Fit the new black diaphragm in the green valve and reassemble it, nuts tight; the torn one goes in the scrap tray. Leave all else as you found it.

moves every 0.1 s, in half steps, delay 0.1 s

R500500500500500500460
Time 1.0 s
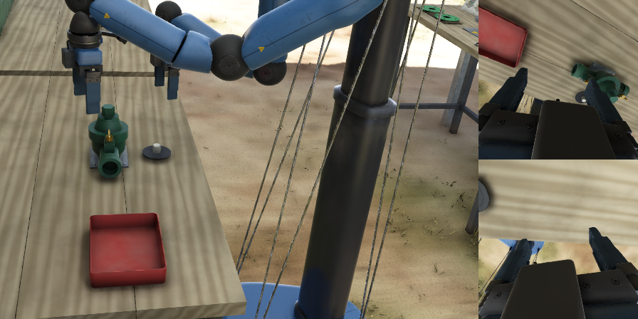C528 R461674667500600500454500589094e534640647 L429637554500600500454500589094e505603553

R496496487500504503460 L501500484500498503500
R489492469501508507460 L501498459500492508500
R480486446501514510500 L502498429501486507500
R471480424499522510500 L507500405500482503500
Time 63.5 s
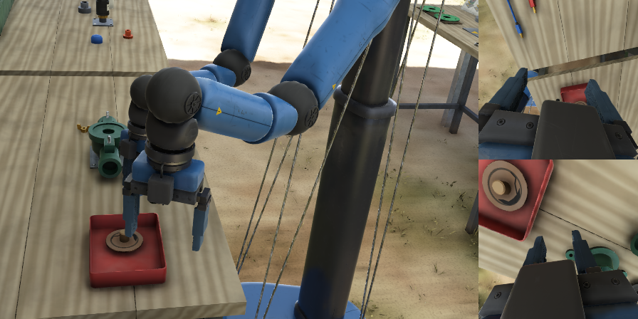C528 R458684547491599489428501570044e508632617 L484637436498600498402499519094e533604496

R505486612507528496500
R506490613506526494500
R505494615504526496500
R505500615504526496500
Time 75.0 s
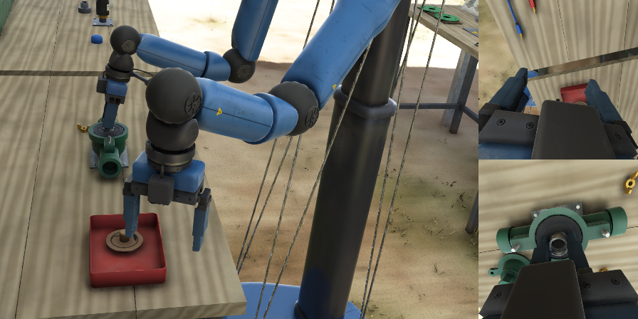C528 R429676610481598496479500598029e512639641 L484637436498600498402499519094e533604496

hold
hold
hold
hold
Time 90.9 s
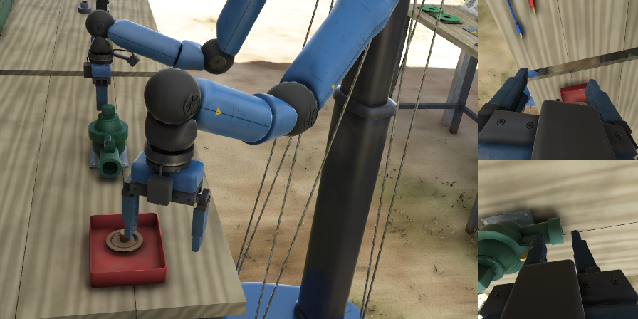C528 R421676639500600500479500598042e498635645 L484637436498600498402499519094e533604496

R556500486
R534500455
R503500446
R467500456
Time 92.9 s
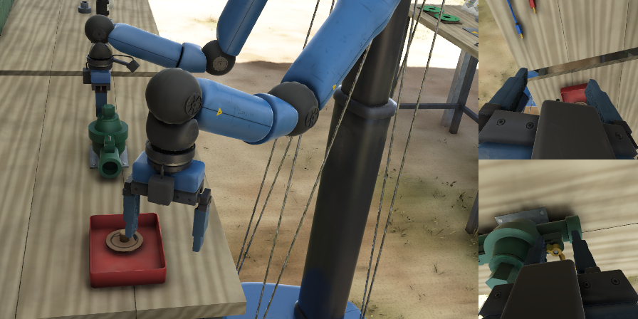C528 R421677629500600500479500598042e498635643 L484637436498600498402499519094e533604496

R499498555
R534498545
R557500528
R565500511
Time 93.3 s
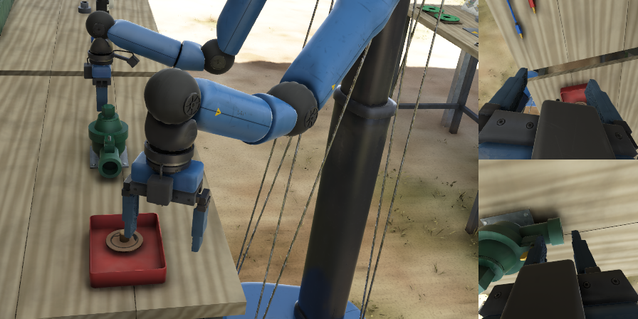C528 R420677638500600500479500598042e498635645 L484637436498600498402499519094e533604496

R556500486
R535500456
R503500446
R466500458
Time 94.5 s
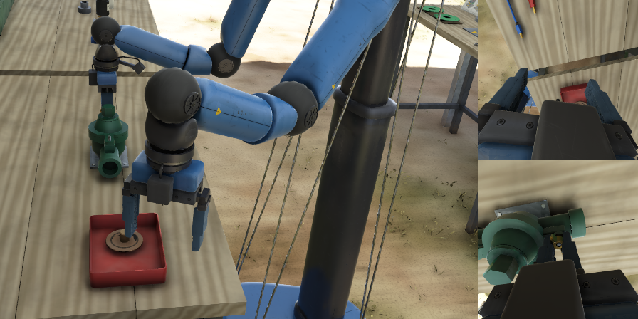C528 R425677628500600500478500598016e502636643 L484637436498600498402499519094e533604496

R503498500500520500500
R503498500500554500500
R503498500500578500500
R503498500500586500500
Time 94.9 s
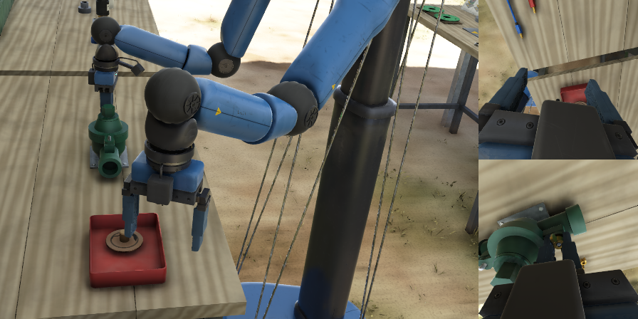C528 R425677628500600501503499600016e502636643 L484637436498600498402499519094e533604496

R503498500497588500500
R503498500497590500500
R501498501500572500500
R500498500500540500500
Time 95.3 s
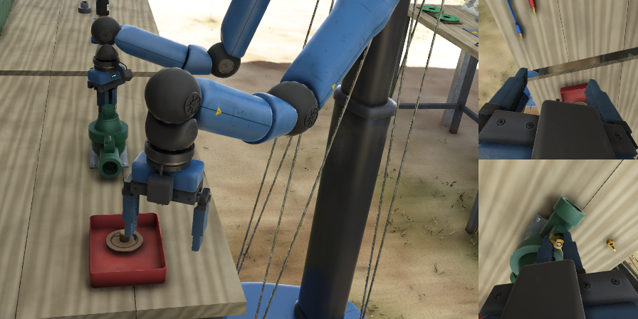C528 R425677628500600500559500581019e502636643 L484637436498600498402499519094e533604496

R503498500500518500490
R501498499500510500490
R501498499500510500490
hold
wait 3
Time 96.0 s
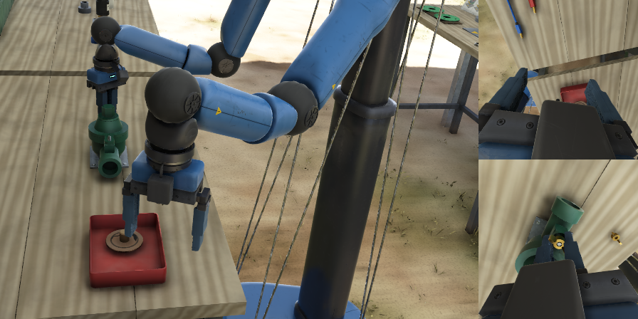C528 R425677628500600500565500576021e502636643 L484637436498600498402499519094e533604496

R503498500500502500511
R503498500500498500515
R500498500500498500500
R499496501
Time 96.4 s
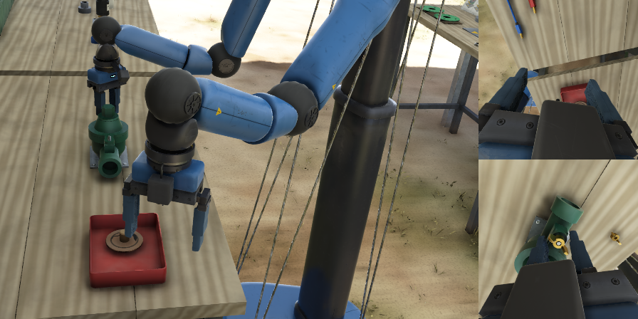C528 R425677628500600500564500577036e502636643 L484637436498600498402499519094e533604496

R499476501
R506458503499498501500
R531466511499478504500
R560486522500458506500
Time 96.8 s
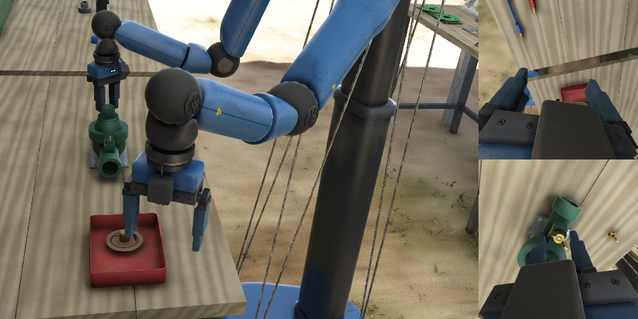C528 R426672628499600500563501578036e501636643 L484637436498600498402499519094e533604496

R575506529500448503500
R578524532501446499500
R577546531501446496500
R574564528503448494500
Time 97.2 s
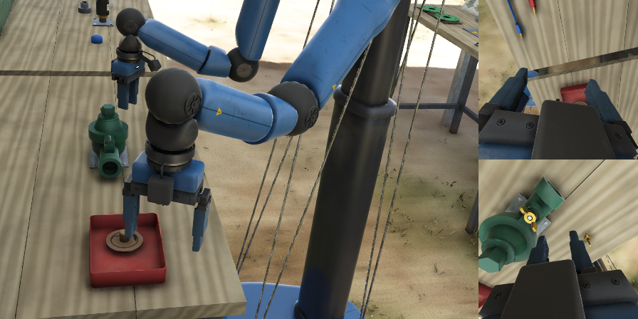C528 R438672633497600499536502593036e517640646 L484637436498600498402499519094e533604496

R571570528503450497500
R567568526501452499500
R555554521500460500500
R538536515500472500500
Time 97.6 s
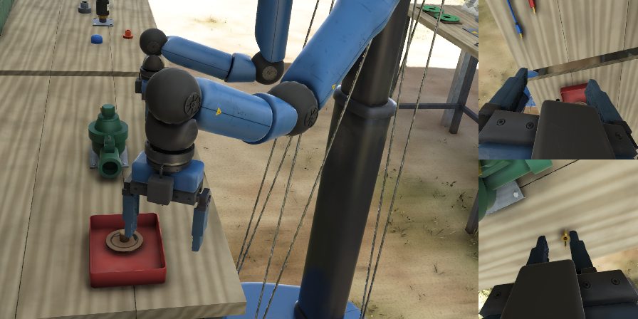C528 R456688640500600500493500600036e535640649 L484637436498600498402499519094e533604496

R520518508500486500500
R506506503
hold
hold
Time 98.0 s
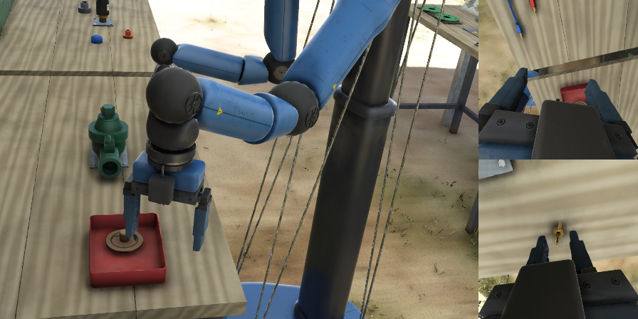C528 R461693642500600500480500598036e541640649 L484637436498600498402499519094e533604496

R500514500
R503530500500500500490
R503534500
R500530500
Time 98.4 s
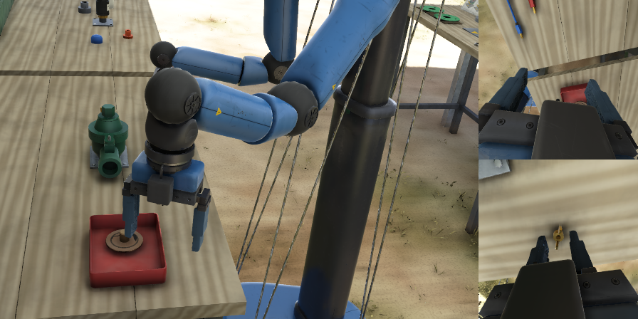C528 R461696642500600500480500598036e541640649 L484637436498600498402499519094e533604496

R500518500
R500504500
hold
R500498500500500500474
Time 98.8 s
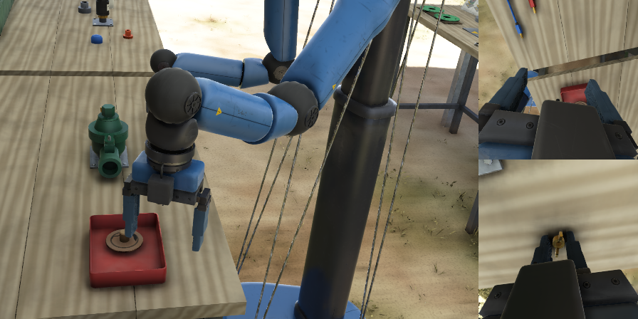C528 R461700642500600500480500598026e541640649 L484637436498600498402499519094e533604496

hold
hold
hold
R500498500
R500484500
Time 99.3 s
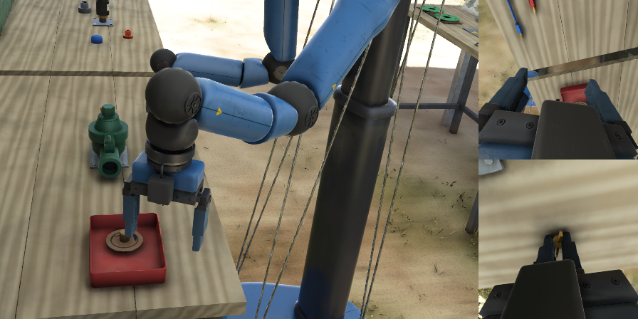C528 R461700642500600500480500598016e541640649 L484637436498600498402499519094e533604496

R500470500
R501466501
R500468500
R500480500
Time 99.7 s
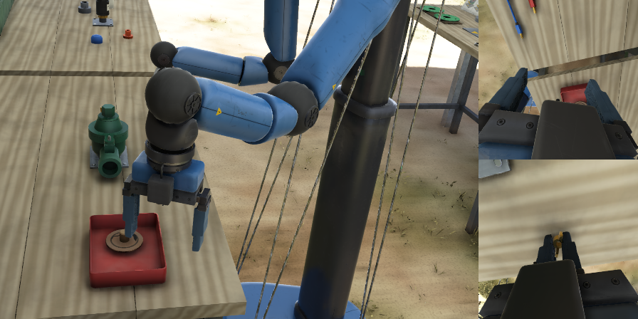C528 R461694642500600500480500598016e541640649 L484637436498600498402499519094e533604496

hold
hold
hold
R491486483500492500500
R481468465500484500500
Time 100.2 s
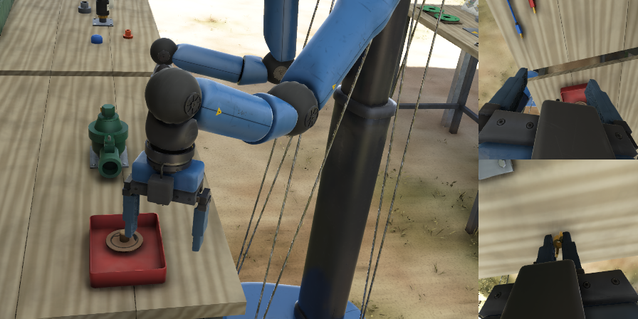C528 R461692642500600500479500598016e541640649 L484637436498600498402499519094e533604496

R470452448500476500500
R461442434500470500500
R460436427500468500500
R459434425499468501500
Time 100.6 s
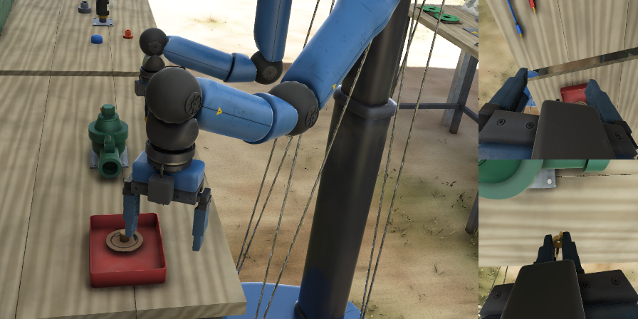C528 R454681629500600501460499592016e532641649 L484637436498600498402499519094e533604496

R456434425496466510500
R456436425493466516500
R456438425493466518500
R454448424494466517500
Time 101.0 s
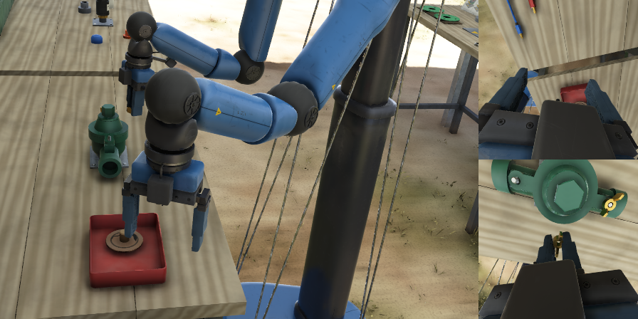C528 R444667612492600497438498579016e519640644 L484637436498600498402499519094e533604496

R457488424500466503500
R461530425507466490500
R467546437510470484500
R476544453508478483500
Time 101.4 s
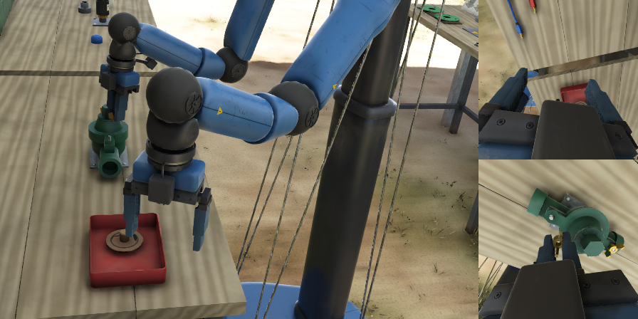C528 R436667596493600497420497560016e506637636 L484637436498600498402499519094e533604496

R489536477506488489500
R499528496
R503520503
R503516503499508501500
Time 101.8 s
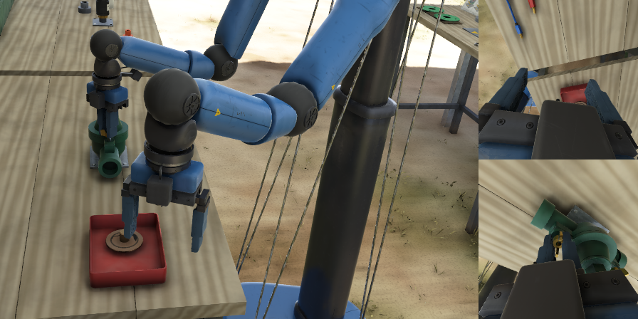C528 R433675591501600500415500553016e500634631 L484637436498600498402499519094e533604496

R500512503500544500500
R499506501500584500500
R499502501500600500500
R499502501500596500500
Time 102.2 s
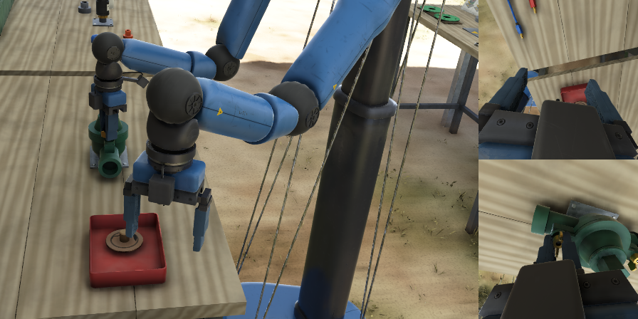C528 R433676591500600500445500583016e501634631 L484637436498600498402499519094e533604496

R499502501500562500500
hold
hold
hold
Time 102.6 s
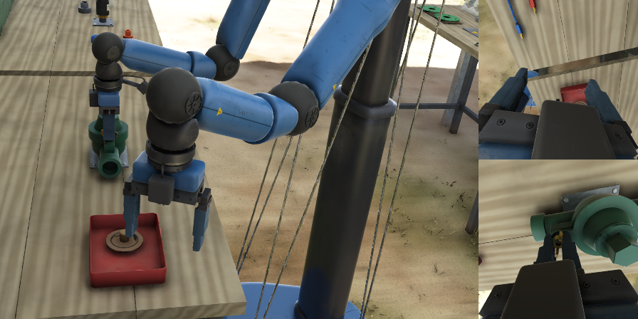C528 R433676591500600500478500598016e501634631 L484637436498600498402499519094e533604496

R499502501500502500526
hold
hold
hold
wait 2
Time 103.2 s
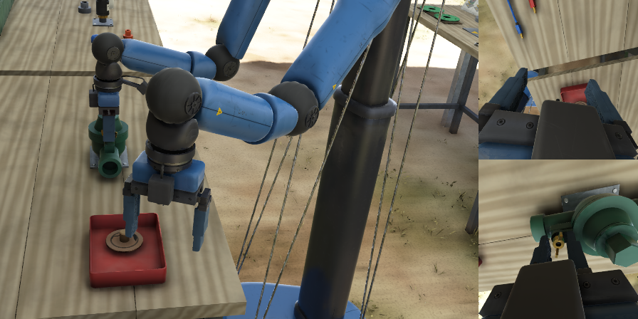C528 R433676591500600500479500598035e501634631 L484637436498600498402499519094e533604496

hold
hold
R517498497
R544498493
R552496478
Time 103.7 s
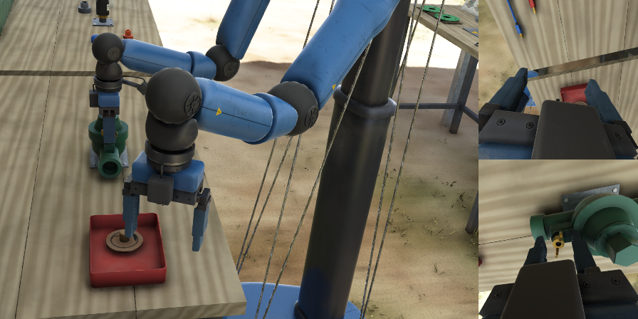C528 R434676591500600500479500598042e502635632 L484637436498600498402499519094e533604496

R537498455
R503500446
R467500456
R443500472
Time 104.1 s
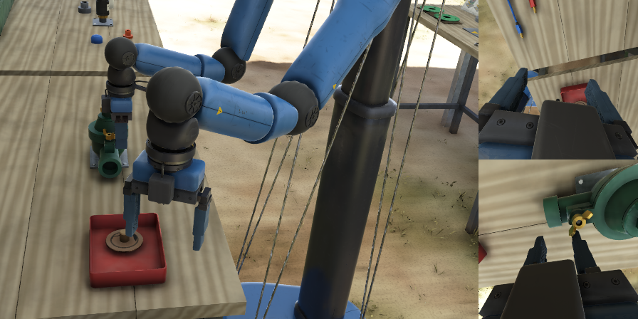C528 R442676583500600500479500598042e504635630 L485637436498600498402499519094e533604496

R433500490
R444500514
R468500544
R499498555
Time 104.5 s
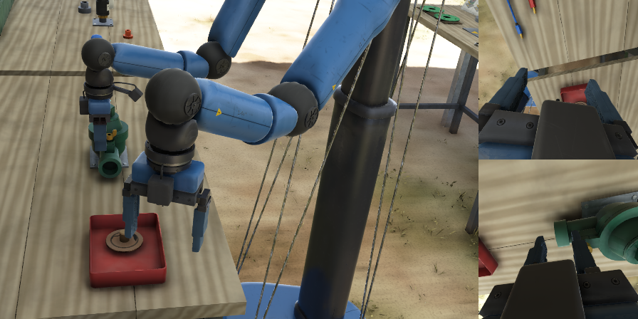C528 R430676580500600500479500598042e495630625 L484637436498600498402499519094e533604496

R533498546
R557500528
R567502512
R558500487
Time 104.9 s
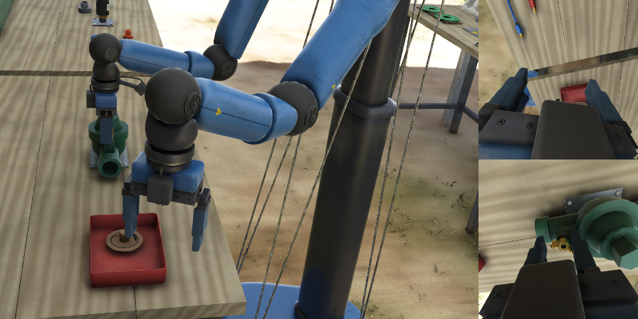C528 R434676590500600499479501598042e501634631 L484637436498600498402499519094e533604496

R535500456
R501500445
R466500455
R443500472
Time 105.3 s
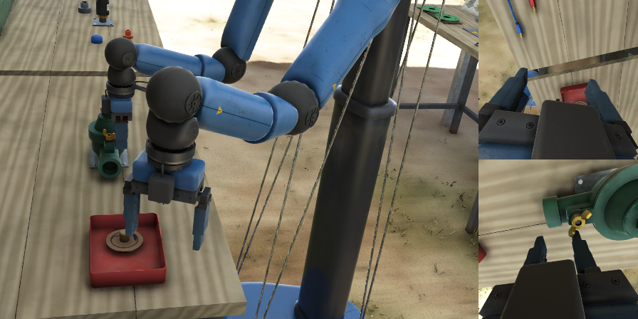C528 R442676584500600500479500598042e504635630 L484637436498600498402499519094e533604496

R435500489
R445498516
R466498545
R499500555
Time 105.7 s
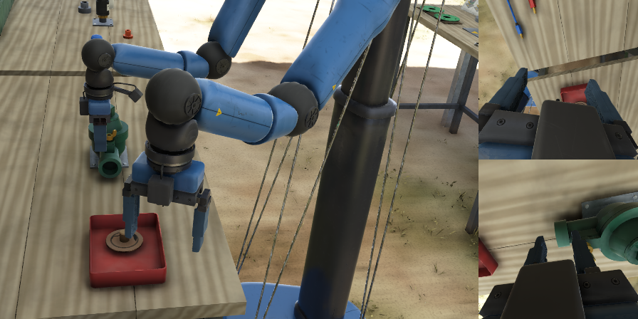C528 R429677581500600500479500598042e495630625 L484637435498600498402499519094e533604496

R534500545
R557500528
R567500512
R556500486
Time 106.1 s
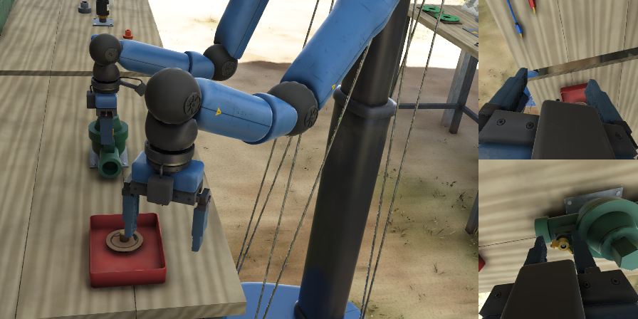C528 R434677590500600499479500598042e501634631 L484637436498600498402499519094e533604496

R535500456
R503500446
R466500455
R443500472
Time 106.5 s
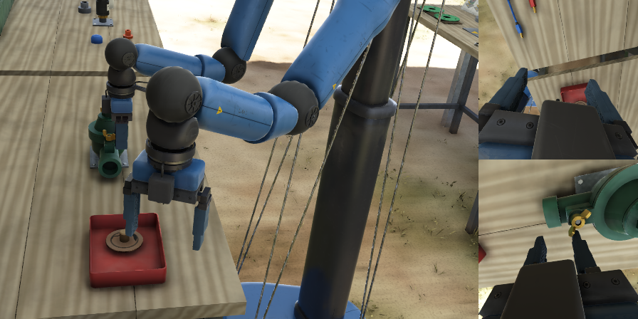C528 R442677584500600500479500598042e504635630 L484637436498600498402499519094e533604496

R435500489
R444500514
R465500544
R499498555
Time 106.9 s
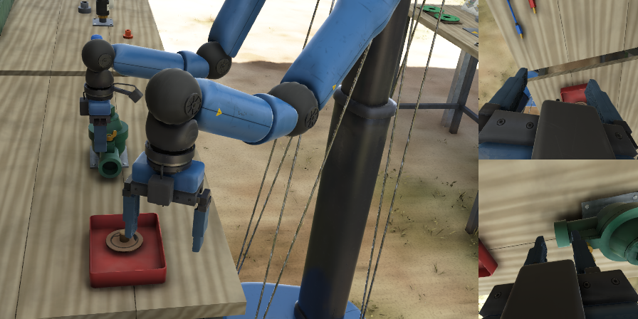C528 R430677580500600500479500598042e495630625 L484637436498600498402499519094e533604496

R534498545
R557500528
R567502512
R558500487
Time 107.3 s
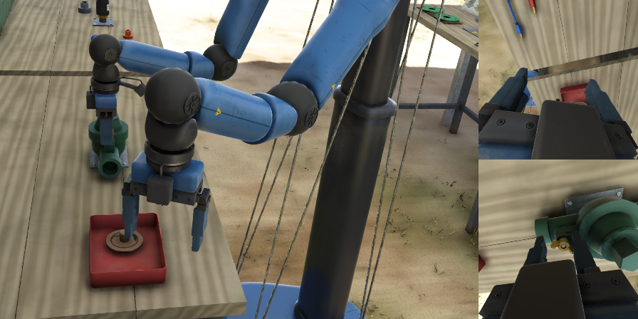C528 R434677590500600499479501598042e501634631 L484637436498600498402499519094e533604496

R535500456
R503500446
R466500455
R442500471
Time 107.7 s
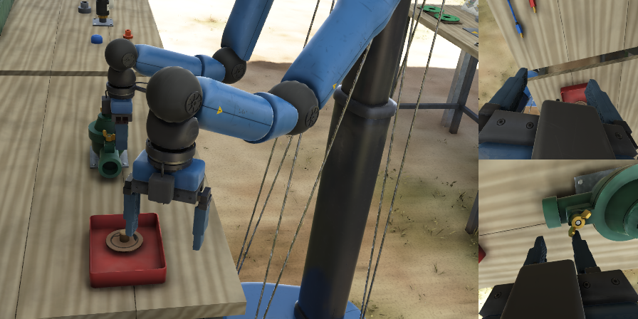C528 R442677584500600500479500598042e504635630 L484637436498600498402499519094e533604496

R435500489
R445498516
R466498545
R500500554
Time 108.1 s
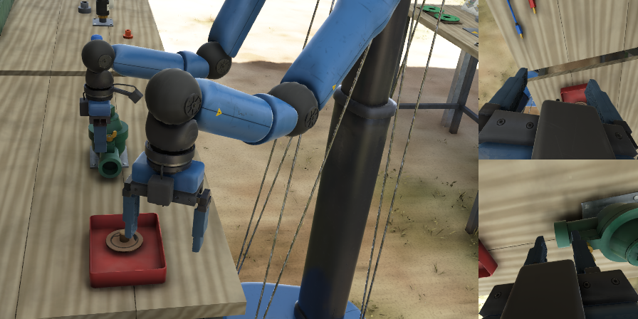C528 R430677580500600500479500598042e495631625 L484637436498600498402499519094e533604496

R536500544
R541500529500500500468
R523500520
R506500511
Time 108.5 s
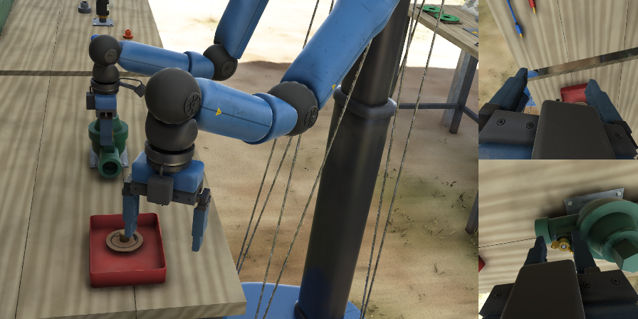C528 R433677590500600499479501598042e500634631 L484637436498600498402499519094e533604496

hold
hold
R497500500
R497500500501500501492
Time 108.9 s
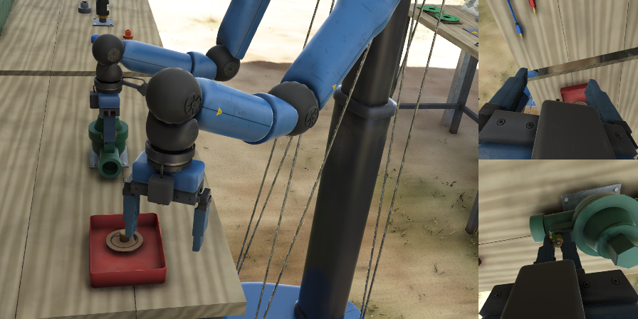C528 R434677591500600500479500598016e501634632 L484637436498600498402499519094e533604496

R497500500501500501492
R497500500500518500492
R497500500500552500500
R497500500500578500500
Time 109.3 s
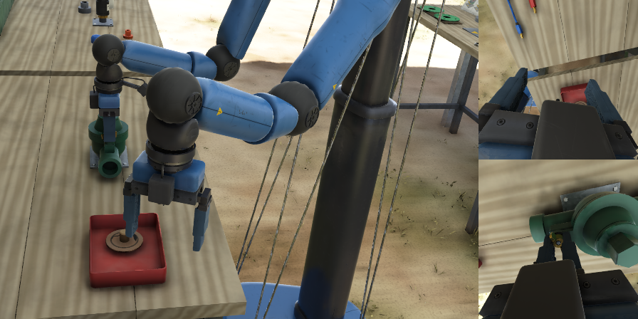C528 R434677591500600500484500599016e501634631 L484637436498600498402499519094e533604496

R497500500500586500500
R497500500500588500500
R499500501501590501500
R499500501501572501500
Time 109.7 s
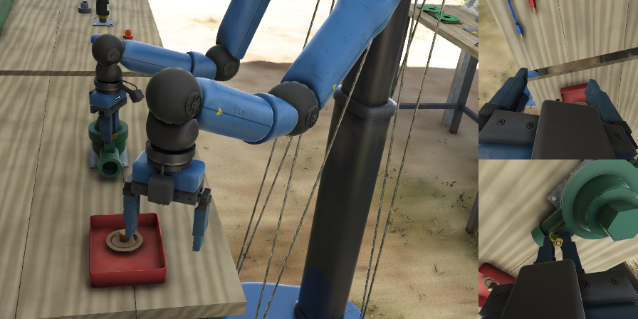C528 R434677591500600500540500592016e501634631 L484637436498600498402499519094e533604496

R499500501500540500500
hold
R499500501500510500491
R499500501500510500491
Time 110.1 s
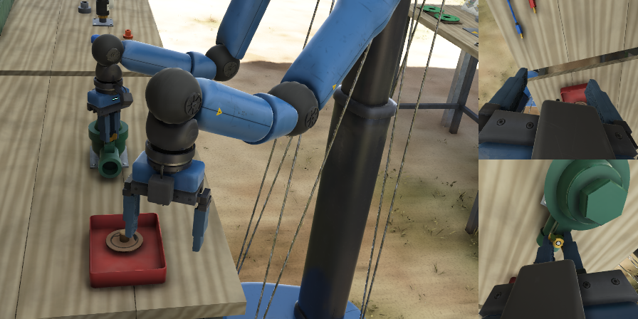C528 R434677591500600500565500576019e501634631 L484637436498600498402499519094e533604496

R499500501500510500491
hold
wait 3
R499500501500536500500
R499500501501558501500
